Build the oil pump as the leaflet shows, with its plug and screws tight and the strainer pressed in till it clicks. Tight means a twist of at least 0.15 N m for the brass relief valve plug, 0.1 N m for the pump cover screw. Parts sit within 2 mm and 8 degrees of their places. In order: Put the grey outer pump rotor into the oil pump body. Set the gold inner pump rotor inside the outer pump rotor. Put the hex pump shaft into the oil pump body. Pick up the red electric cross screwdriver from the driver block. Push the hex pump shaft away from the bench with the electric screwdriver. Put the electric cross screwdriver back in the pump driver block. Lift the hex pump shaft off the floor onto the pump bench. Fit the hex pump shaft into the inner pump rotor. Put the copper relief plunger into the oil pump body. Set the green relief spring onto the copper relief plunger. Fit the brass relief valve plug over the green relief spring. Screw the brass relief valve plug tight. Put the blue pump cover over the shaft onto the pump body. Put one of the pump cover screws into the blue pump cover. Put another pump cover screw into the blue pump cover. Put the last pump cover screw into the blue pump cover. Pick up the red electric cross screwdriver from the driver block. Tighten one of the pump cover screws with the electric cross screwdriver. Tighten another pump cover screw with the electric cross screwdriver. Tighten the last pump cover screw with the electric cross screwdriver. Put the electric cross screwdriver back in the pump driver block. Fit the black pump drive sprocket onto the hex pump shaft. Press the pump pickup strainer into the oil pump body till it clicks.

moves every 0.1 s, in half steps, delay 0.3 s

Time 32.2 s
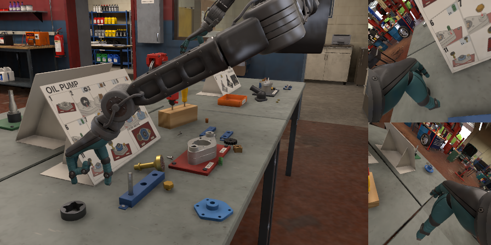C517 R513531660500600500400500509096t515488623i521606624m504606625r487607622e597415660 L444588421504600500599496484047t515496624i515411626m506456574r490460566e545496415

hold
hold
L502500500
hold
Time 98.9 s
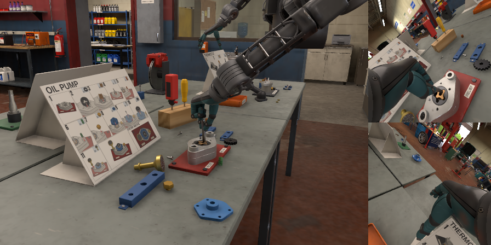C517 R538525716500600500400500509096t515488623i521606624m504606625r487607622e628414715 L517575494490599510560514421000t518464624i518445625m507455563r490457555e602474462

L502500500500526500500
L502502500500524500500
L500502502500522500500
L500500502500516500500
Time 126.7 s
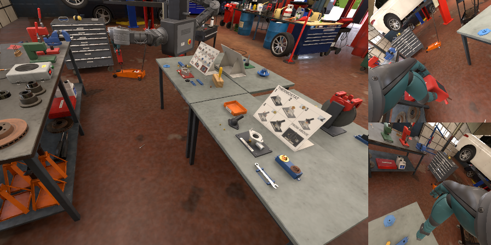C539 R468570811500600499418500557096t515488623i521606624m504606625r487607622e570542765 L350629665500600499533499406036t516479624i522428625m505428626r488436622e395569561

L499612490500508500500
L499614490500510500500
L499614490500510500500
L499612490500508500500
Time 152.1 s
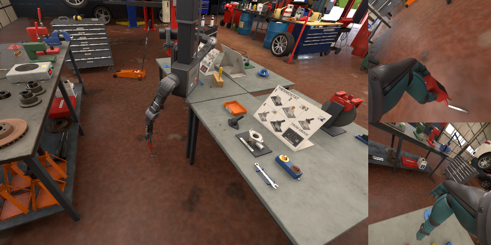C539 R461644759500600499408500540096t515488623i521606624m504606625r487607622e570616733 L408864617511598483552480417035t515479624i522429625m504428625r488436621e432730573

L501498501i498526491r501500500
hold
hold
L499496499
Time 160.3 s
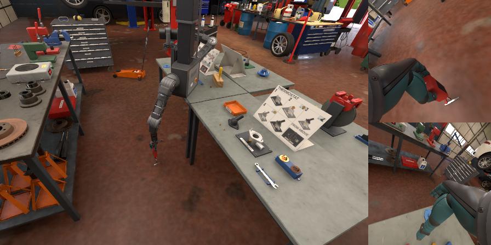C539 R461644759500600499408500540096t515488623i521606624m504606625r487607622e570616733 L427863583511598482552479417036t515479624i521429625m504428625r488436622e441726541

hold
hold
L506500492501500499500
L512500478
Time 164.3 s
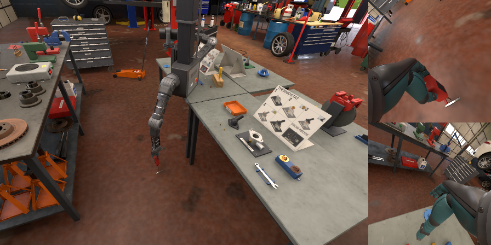C539 R461644759500600499408500540096t515488623i521606624m504606625r487607622e570616733 L436863556511598482552479417035t515479624i521429625m504428625r488436622e445722531

L513498482
L510498485
L503498492
hold
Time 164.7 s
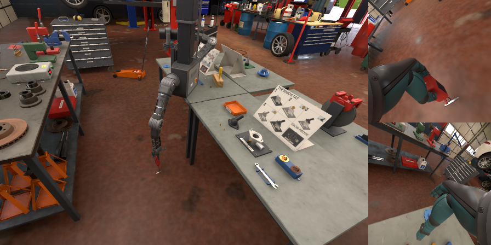C539 R461644759500600499408500540096t515488623i521606624m504606625r487607622e570616733 L438863555511598483552479417036t515479624i521429625m504428625r488436622e446722530

hold
hold
L504500490
L510500479
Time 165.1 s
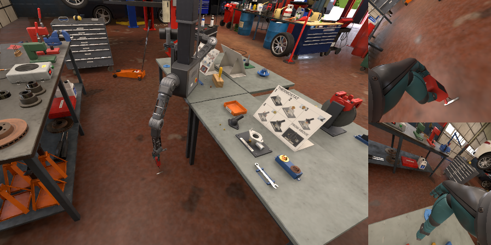C539 R461644759500600499408500540096t515488623i521606624m504606625r487607622e570616733 L439863552511598482552479417036t515479624i521429625m504428625r488436622e446722530

L516500462
L522498451
L525498445
L525498448
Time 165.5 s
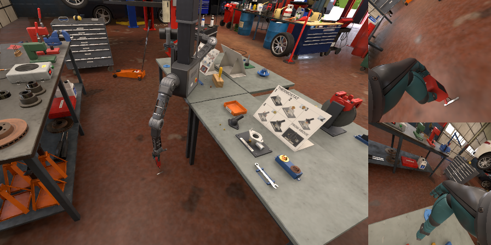C539 R461644759500600499408500540096t515488623i521606624m504606625r487607622e570616733 L440863551511598483552479417036t515479624i521429625m504428625r488436622e446722530

L524500450
L524500452
L521500458
L515498469
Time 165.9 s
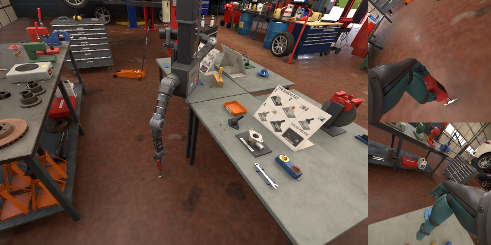C539 R461644759500600499408500540096t515488623i521606624m504606625r487607622e570616733 L444863541511598483552479417036t515479624i521429625m504428625r488436622e448722529

L507498485
hold
L500500500499502499500
hold
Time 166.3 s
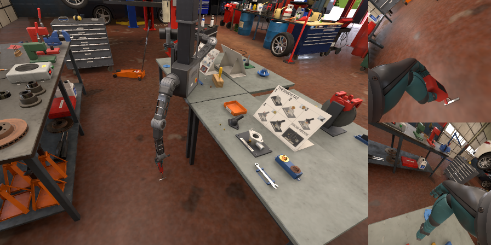C539 R461644759500600499408500540096t515488623i521606624m504606625r487607622e570616733 L448863533511598483552479417036t515479624i521429625m504428625r488436622e451723529

L499498499
L499498499
B497503500
B489512500
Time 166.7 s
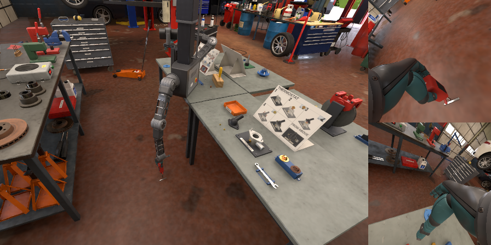C539 R461644759500600499408500540096t515488623i521606624m504606625r487607622e570616733 L449863532511598482551479417036t515479624i521429625m504428625r488436622e451723529

B479522501
B473528501
L506496478 B475525501
B485515500
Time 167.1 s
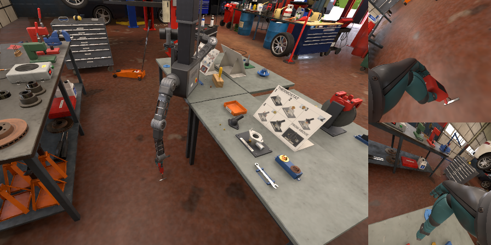C539 R461643758500600500408500540096t515488623i521606624m504606625r487607622e571616731 L449864532511598482551479417036t515479624i521429625m504428625r488436622e451723527

hold
Lt505461485i500525492r500500499
hold
Lr500502499
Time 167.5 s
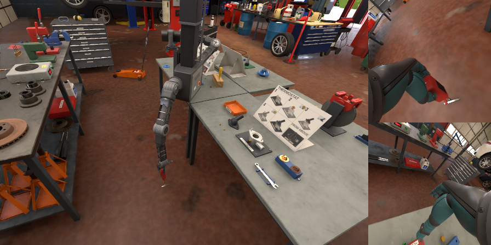C539 R467645742500600499408500540096t515488623i521606624m504606625r487607622e576616719 L456863514512598481551478417036t515479624i521429625m504428625r488436622e457723514

Lm500515495r500504499
hold
hold
Lm500514495r500499500
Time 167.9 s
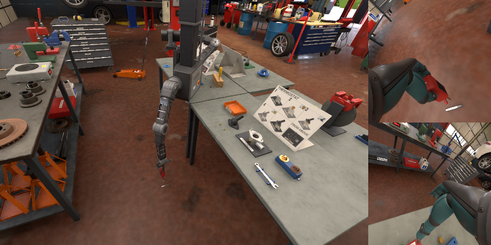C539 R466644745500600499408500540096t515488623i521606624m504606625r487607622e575616720 L454863518512598482551478417036t516479624i522429625m504428625r488436621e456723515

hold
hold
L500498497r501502500 B498502500
B490509499
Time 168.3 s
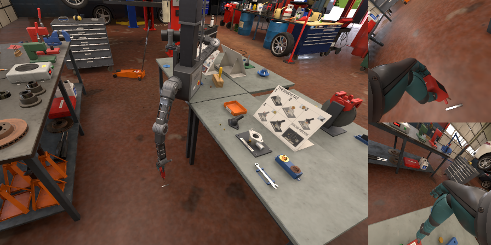C539 R466644745500600500408500540096t515488623i521606624m504606625r487607622e575616720 L454863519512598482551479417036t516479624i522429625m504428625r487437621e456723515

B479521498
Lt503461485r500498500 B469532497
B463538497
B462537497
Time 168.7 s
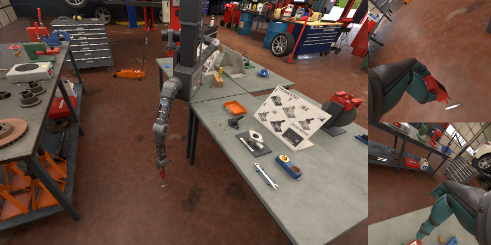C539 R467643744500600500408500540096t515488623i521606624m504606625r487607622e576616718 L454864518511598482551479417036t516479624i522429625m504428625r488437621e457723513

Lr500503499 B468531498
B480520498
hold
Lr501500500
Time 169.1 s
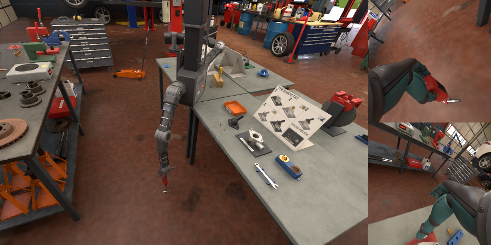C539 R476644723500600499409500541096t515488623i521606624m504606625r487607622e584616700 L462863495511598481550478416036t515479624i522429625m504428625r488436621e463723496

hold
hold
hold
hold
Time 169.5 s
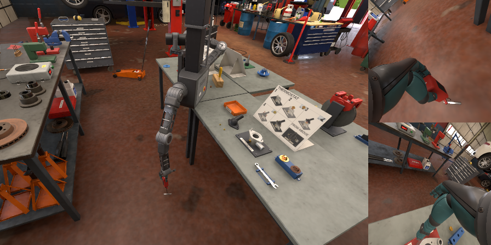C539 R478644719500600499409500541096t515488623i521606624m504606625r487607622e587616692 L464863492511598482550479416036t515479624i522429625m504428625r488437621e466723489

hold
hold
hold
hold
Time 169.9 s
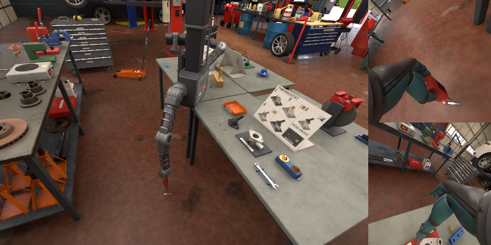C539 R478644719500600499409500541096t515488623i521606624m504606625r487607622e587616693 L464863493511598482550478416036t515479624i522429625m504428625r488436621e465723489

L492498497
L482498498
L475498497
L478498488
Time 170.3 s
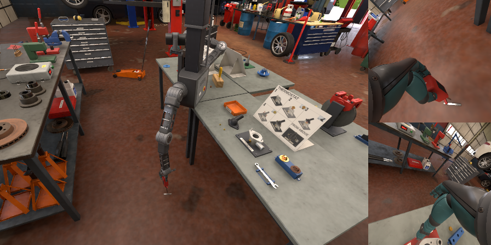C539 R478644719500600499409500541096t515488623i521606624m504606625r487607622e587616693 L464863493511598482550479416036t515479624i522429625m504428625r488436621e465723489

L488498476
L498498466
L504498466
L506500469
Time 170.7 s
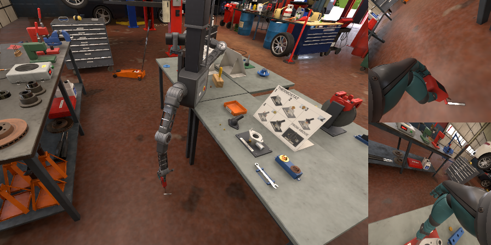C539 R478644719500600500409500541096t515488623i521606624m504606625r487607622e587616693 L459863492511598482550479416036t515479624i522429625m504428625r488436621e464723490

L506500472
L509500478
L511498495
L512498513
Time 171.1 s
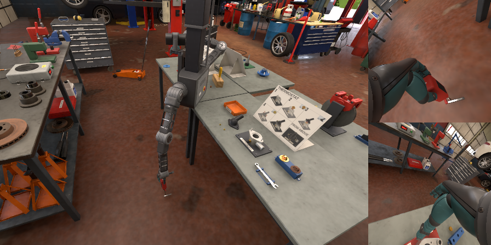C539 R478644719500600499409500541096t515488623i521606624m504606625r487607622e587616693 L460863485511598482550479416036t515479624i522429625m504428625r488436621e466724492

L517500520
L518500519
L515500513
L507498504
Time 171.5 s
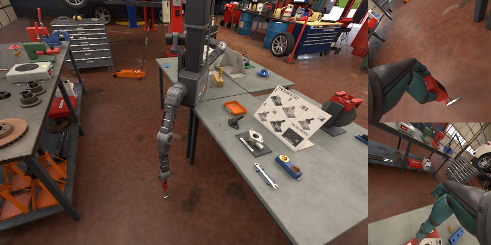C539 R478644719500600499409500541096t515488623i521606624m504606625r487607622e587616693 L462863485511598482550479416035t515479624i522429625m504428625r488436621e467724492

hold
hold
hold
B497503499
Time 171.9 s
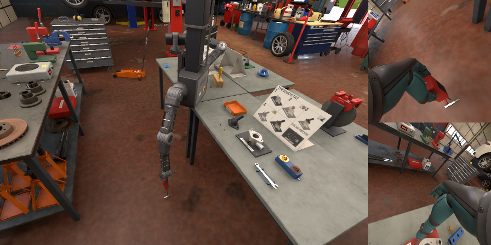C539 R478644719500600499409500541096t515488623i521606624m504606625r487607622e587616693 L465863488511598482550479416035t515479624i522429625m504428625r488436621e467724490

B489511498
B477523496
B467533495
B462536494
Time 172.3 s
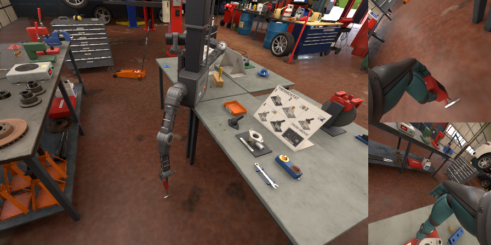C539 R479643719500600500409500541096t515488623i521606624m504606625r487607622e587616692 L465863488511598482550479416035t515479624i522429625m504428625r488436621e467724490

B465533494
L501500504501500501500 B475525496
L494502517 B488512498
hold
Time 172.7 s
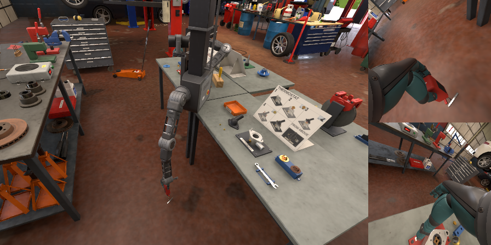C539 R488644702500600499409500543096t515488623i521606624m504606625r487607622e595616677 L470863469511598481549478416035t515479624i522429625m504428625r488436621e472724476

hold
hold
hold
hold
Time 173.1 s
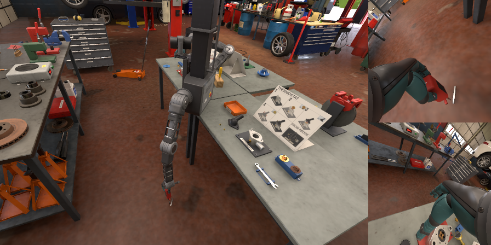C539 R491644696500600500410500543096t515488623i521606624m504606625r487607622e599616667 L472863464510598482549479415035t515479624i522429625m504428625r488436621e475724467

hold
hold
Lt504461485i497526491
hold
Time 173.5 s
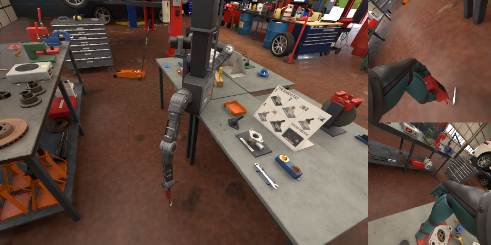C539 R491644696500600499410500543096t515488623i521606624m504606625r487607622e599616668 L472863464510598482549479415035t515479624i522429625m504428625r488436621e475724468

hold
L501498507
L504498521i501525492m501515495r501499501
L506498527
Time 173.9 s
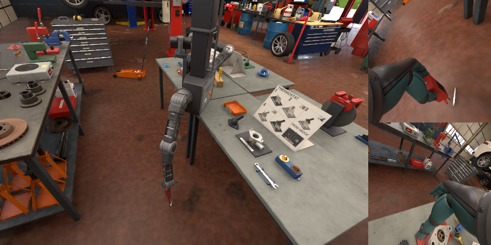C539 R491644697500600499410500543096t515488623i521606624m504606625r487607622e599616668 L472863465510598482549479415035t516479624i520429625m504428625r488437621e475724468

L509498521
L515498510t503461485i499526491r500497501
L520498500
L521500496
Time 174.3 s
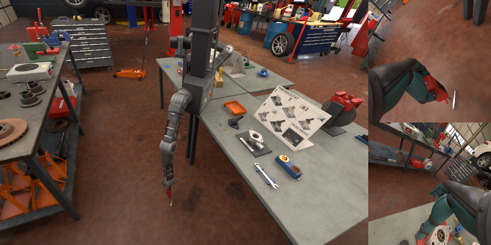C539 R491644697500600499410500543096t515488623i521606624m504606625r487607622e599616668 L473863469510598482549479415035t516479624i521429625m504428625r488437621e475723467

L520500495
hold
L504498499
hold
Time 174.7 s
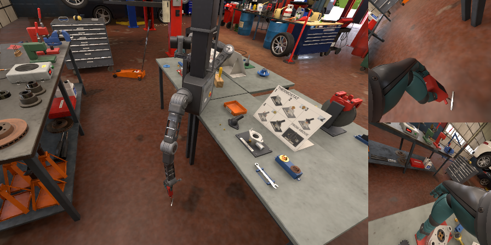C539 R491644697500600499410500543096t515488623i521606624m504606625r487607622e599616668 L477863469510598482548479415035t516479624i520429625m504428625r488436621e476723466

hold
hold
hold
Lt502461486
L501498499
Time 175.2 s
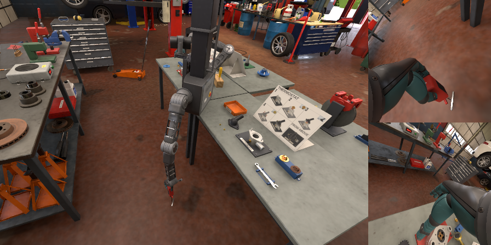C539 R491644697500600499410500543096t515488623i521606624m504606625r487607622e599616668 L478863469510598482549479415035t516479624i520429625m504428625r488436621e477723466

hold
hold
hold
B501499505
B504497519
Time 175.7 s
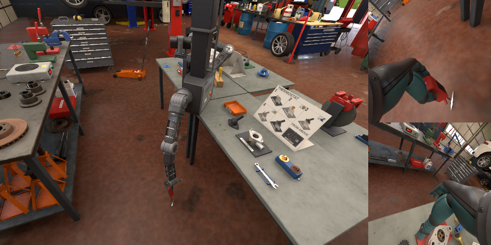C539 R491644697500600499410500543096t515488623i521606624m504606625r487607622e599616668 L478863469510598482549479415036t515479624i520429625m504428625r488436622e477723466

B507494538
B509491551
B508491552
B506493541
B503497521
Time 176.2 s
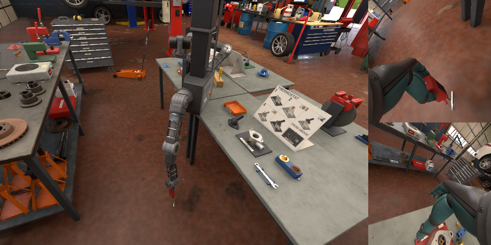C539 R483644696500600499408500539096t515488623i521606624m504606625r487607622e593616673 L482863468511598482553479418036t515479624i520429625m504428625r488436622e481723465

L500498494
hold
hold
hold
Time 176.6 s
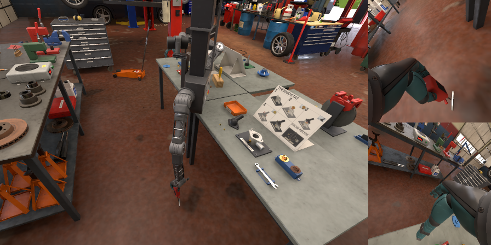C539 R468644695500600500404500528096t515488623i521606624m504606625r487607622e579616683 L492863468513598484562479424035t515479624i520429625m504428625r487436622e492723464

hold
hold
hold
hold
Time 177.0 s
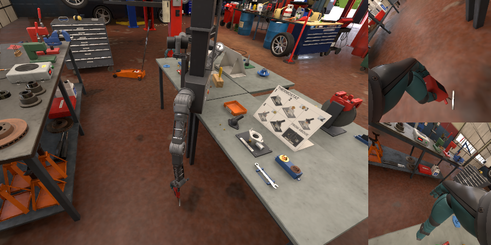C539 R468644694500600499404500528096t515488623i521606624m504606625r487607622e579616683 L492863467513598484561479424035t515479624i520429625m504428625r487436622e491723464

hold
L497500514
L494500528
L496500537
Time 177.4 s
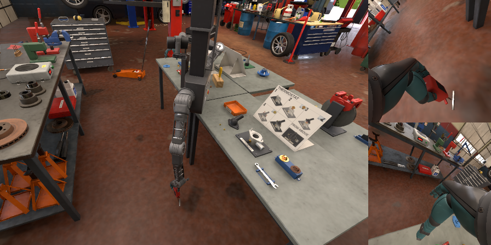C539 R468644694500600499404500528096t515488623i521606624m504606625r487607622e579616683 L492863467513598484562479424035t515479624i520429625m504428625r487436622e491723464

L505498534
L521498522
L532498508
L537498498
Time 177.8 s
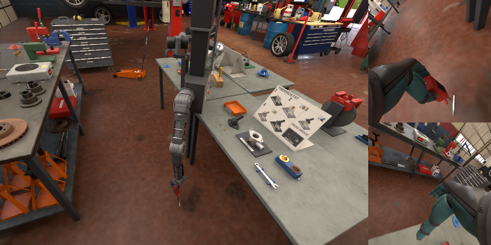C539 R468644694500600499404500528096t515488623i521606624m504606625r487607622e579616683 L491863473513598484562479424035t514479624i520429625m504428625r487436622e491722464

L534498495
L530500494
L530500491
L529498486
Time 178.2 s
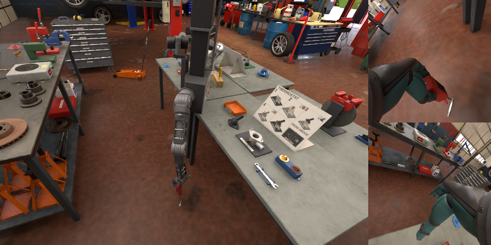C539 R468644694500600499404500528096t515488623i521606624m504606625r487607622e579616683 L497863474513598484562479424035t514479624i520429625m504428625r487436622e494722463

L527498482
L526498481
L525500479
L522500476
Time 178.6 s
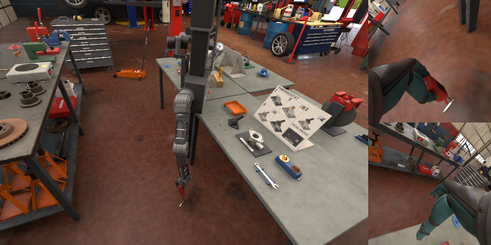C539 R468644694500600499404500528096t515488623i521606624m504606625r487607622e579616683 L503863473513598484562479424035t514479624i520429625m504428625r487436622e497723464

L517500478
L497498486
L477498497
L462498501
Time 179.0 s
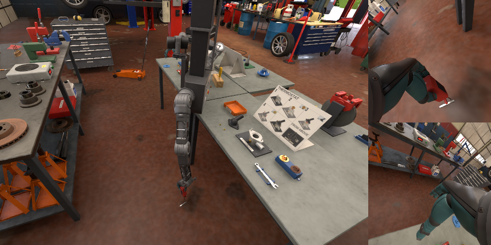C539 R468644694500600499404500528096t515488623i521606624m504606625r487607622e579616683 L508863468513598484562479424035t514479624i520429625m504428625r487436622e500724465

L463498499i500525492r501499500
L477498497
hold
Lr500501500
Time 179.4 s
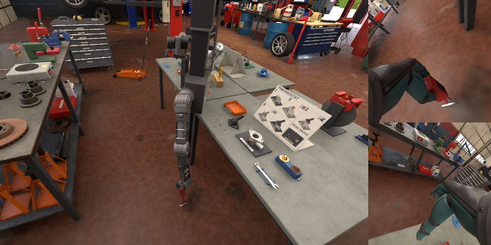C539 R468644694500600499404500528096t515488623i521606624m504606625r487607622e579616683 L503863468513598484562479424035t514479624i520429625m504428625r487436622e498724465

hold
hold
Lr501498500
hold
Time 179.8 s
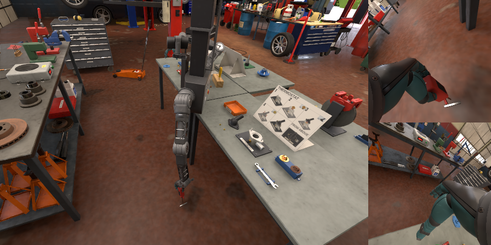C539 R468644694500600499404500528096t515488623i521606624m504606625r487607622e579616683 L502863467513598484561479424036t514479624i521429625m504428625r488436621e497723464

R500490500e500490500 L500490500e494490500
R500478500e500478500 L500478500t504461486r500502499e494478500
R500470500e500470500 L499468499e497470500
R500478500e500476500 L499474499e501478501
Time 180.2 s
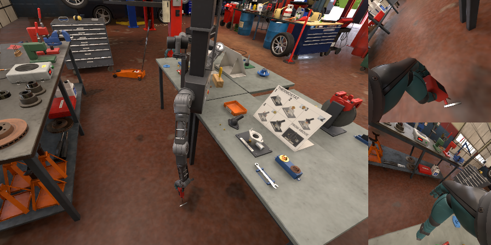C539 R468644694500600499404500528096t515488623i521606624m504606625r487607622e579616683 L502863467513598484562479424036t514479624i521429625m504428625r488435621e497723464

hold
hold
hold
hold
